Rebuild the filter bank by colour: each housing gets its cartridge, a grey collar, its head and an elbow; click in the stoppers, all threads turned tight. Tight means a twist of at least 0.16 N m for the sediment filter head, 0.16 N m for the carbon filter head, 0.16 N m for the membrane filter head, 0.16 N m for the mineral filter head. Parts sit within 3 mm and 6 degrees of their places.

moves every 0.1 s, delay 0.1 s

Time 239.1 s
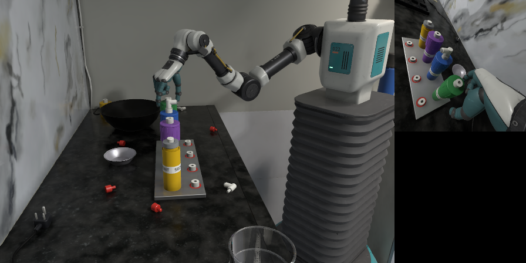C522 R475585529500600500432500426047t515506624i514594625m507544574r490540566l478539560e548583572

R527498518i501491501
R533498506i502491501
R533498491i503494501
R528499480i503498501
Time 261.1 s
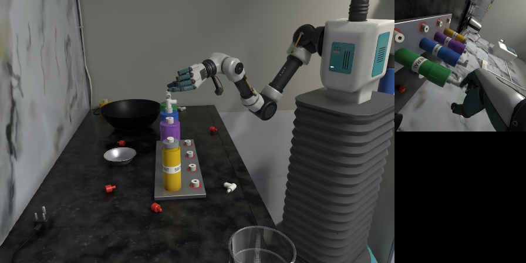C522 R478575529404524488512501401029t515517624i513578625m507544574r490541565l479539560e570611590

R499522498i503499500
R499522497504499496500
R499518497i504498500
R499509497i504498500
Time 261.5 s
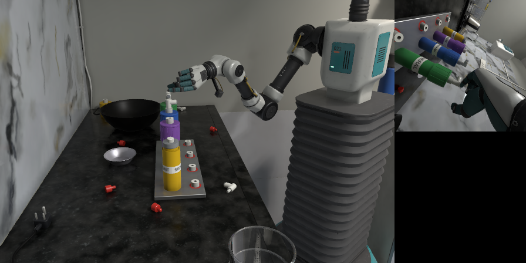C522 R478575529403522488512498401029t515517624i513578625m507544574r490541565l479539560e571612591

R500500497i504498500
R500491497i504498500
R501488498i504498501
R501490499i503499501
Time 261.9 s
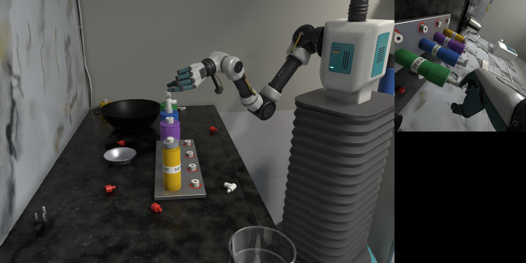C522 R477573528404526488512501401028t515517624i516576625m507544574r490541565l479539560e569610590

Ri500501500
Ri498501500
hold
Ri498501500
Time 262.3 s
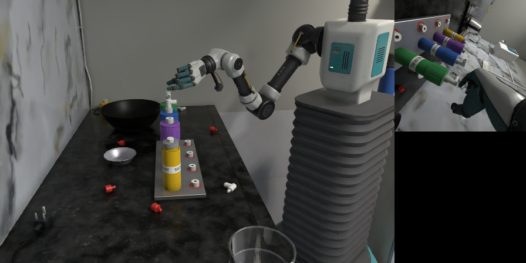C522 R477572528404527488513502401028t515517624i516576626m507544574r490541565l479539560e567609589

hold
R502497500
R502492500
R502487500
R501485500
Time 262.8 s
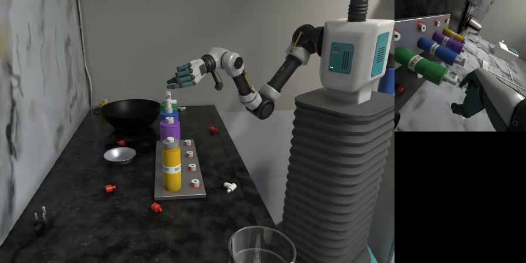C522 R477570528404526488513503401028t515517624i515577626m507544574r490541565l479539560e567609588

R501486500
R502490500
hold
hold
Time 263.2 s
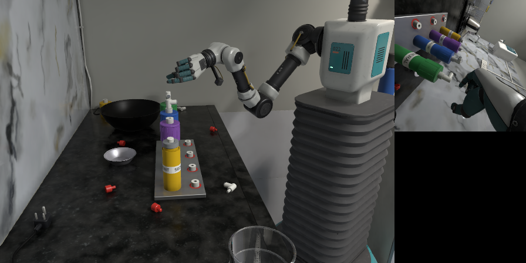C522 R477566528404527488513503401028t515517624i515577626m507544574r490541565l479539560e565607587

hold
B502497502
B508488508
B517476517
B526465525
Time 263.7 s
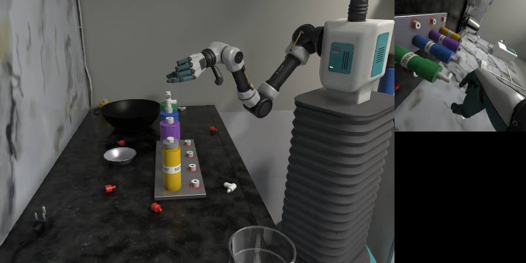C522 R477566527404526488514503401028t515517624i515577626m507544574r490541565l479539560e562607587

B533457531
B536452534
B536452534
B532458530
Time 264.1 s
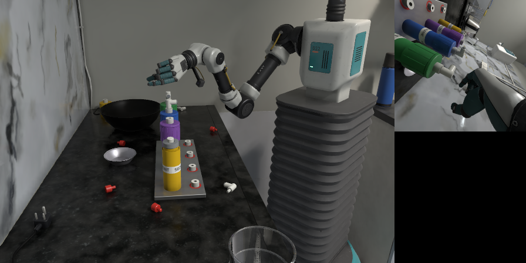C522 R459566517406527480522502402028t515517624i515577626m507544574r490541565l479539560e541607584

B526466525
B517476518
R506496499 B508488509
hold
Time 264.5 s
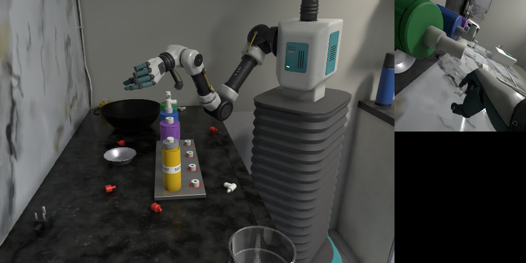C522 R444567506408527473529503404028t515517624i515577626m507544574r490541565l479539560e522607578

hold
hold
hold
hold
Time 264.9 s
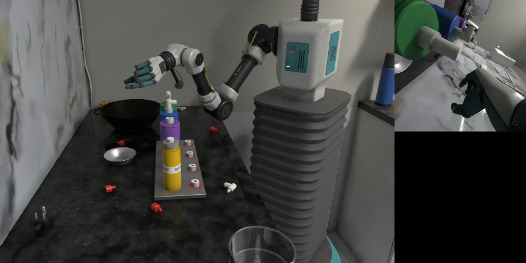C522 R446566506408526472530503404028t515517624i515577626m507544574r490541565l479539560e521607578

hold
hold
hold
hold
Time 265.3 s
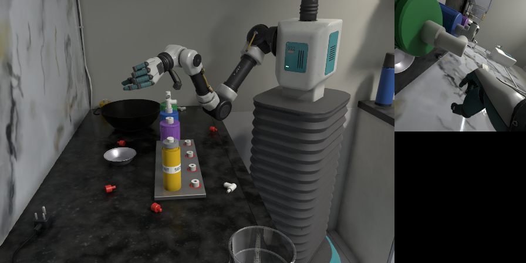C522 R444567506408527472530503404028t515517624i515577626m507544574r490541565l479539560e521607579

hold
R496502506500503496500t500497500i500503500
R490507514499506491500t500485500i500515500
R483513525498510485500
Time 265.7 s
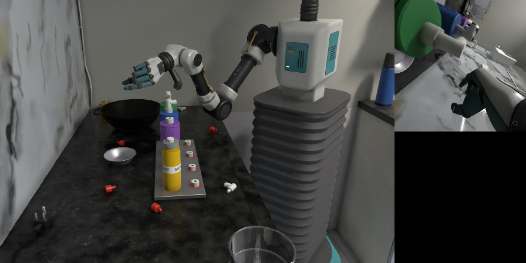C522 R444567506408528473529502404029t515516624i515578626m507544574r490541565l479539560e521607579

R478518533498514480500
R472521541497518477500
R468522546496521475500
R467522551494525475500
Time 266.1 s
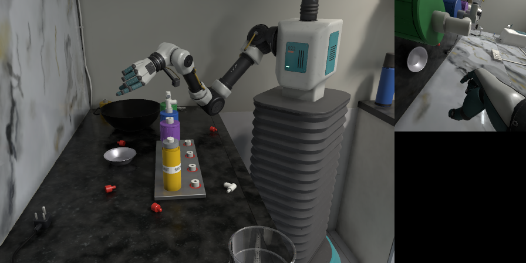C522 R435575519414550488511495401050t515502624i515592626m507544574r490541565l479539560e513603589

R468520554493527475500
R470519555493528478500
R470516556492529480500
R471515557491531481500
